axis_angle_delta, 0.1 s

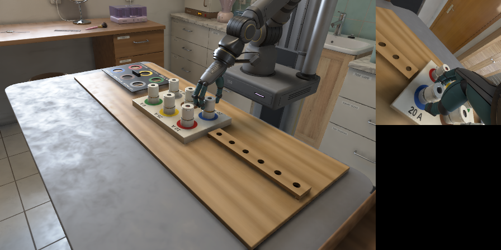R 487 164 76, -3 0 -100, 100 -7 -3, 45, tips 12 11 104, 20 68 105, 5 68 105. Base. Camera 966 651 408, -55 -66 -52, -79 62 4

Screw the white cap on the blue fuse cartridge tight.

position: 0.2 0.2 0.6; rotation: 0.01 -0.05 1.00 29.5; gripper: 4.5; thumb: 0.0 -0.1 0.0; index: 0.0 0.0 0.0; middle: 0.0 0.0 0.0
base: 0.0 0.0 0.0
